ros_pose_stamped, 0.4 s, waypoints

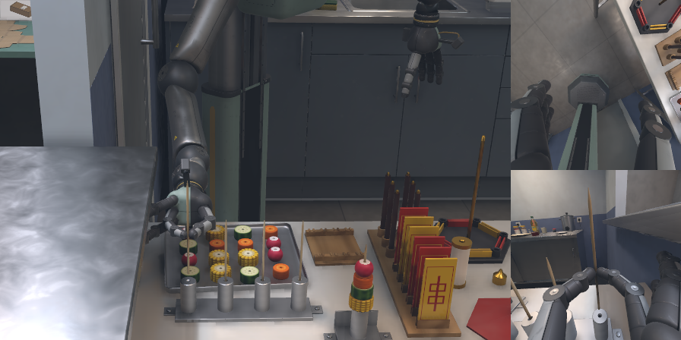R 385 -837 168, 62 -78 0, -78 -62 0, 0, tips 0 -9 145, 23 91 138, 0 8 146, -23 91 138. L 481 -61 280, 0 0 -100, 0 -100 0, 126, tips 0 76 145, 23 -74 147, 0 -74 147, -23 -74 147. Base. Camera 1195 -1807 855, -52 75 -41, 82 57 2
right_pose: {position: {x: 0.3854, y: -0.8373, z: 0.1681}, orientation: {x: 0.636, y: -0.305, z: 0.638, w: 0.309}}
right_gripper: {position: 0.0000}
right_thumb: {thumb_x: 0.0000, thumb_y: -0.0094, thumb_z: 0.1450}
right_index: {index_x: 0.0230, index_y: 0.0906, index_z: 0.1379}
right_middle: {middle_x: 0.0000, middle_y: 0.0080, middle_z: 0.1462}
right_ring: {ring_x: -0.0230, ring_y: 0.0908, ring_z: 0.1381}
left_pose: {position: {x: 0.4811, y: -0.0615, z: 0.2799}, orientation: {x: -1.000, y: 0.000, z: 0.001, w: 0.000}}
left_gripper: {position: 0.1261}
left_thumb: {thumb_x: 0.0000, thumb_y: 0.0757, thumb_z: 0.1449}
left_index: {index_x: 0.0230, index_y: -0.0741, index_z: 0.1465}
left_middle: {middle_x: 0.0000, middle_y: -0.0741, middle_z: 0.1465}
left_ring: {ring_x: -0.0230, ring_y: -0.0741, ring_z: 0.1465}
base: {forward: 0.0000, left: 0.0000, turn_left: 0.000}

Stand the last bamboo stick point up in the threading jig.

right_pose: {position: {x: 0.3842, y: -0.8368, z: 0.1540}, orientation: {x: 0.635, y: -0.308, z: 0.636, w: 0.312}}
right_gripper: {position: 0.0005}
right_thumb: {thumb_x: 0.0000, thumb_y: -0.0054, thumb_z: 0.1433}
right_index: {index_x: 0.0230, index_y: 0.0906, index_z: 0.1378}
right_middle: {middle_x: 0.0000, middle_y: 0.0024, middle_z: 0.1438}
right_ring: {ring_x: -0.0230, ring_y: 0.0908, ring_z: 0.1382}
left_pose: {position: {x: 0.4811, y: -0.0617, z: 0.2799}, orientation: {x: -1.000, y: 0.000, z: 0.001, w: 0.000}}
base: {forward: 0.0000, left: -0.0001, turn_left: 0.000}
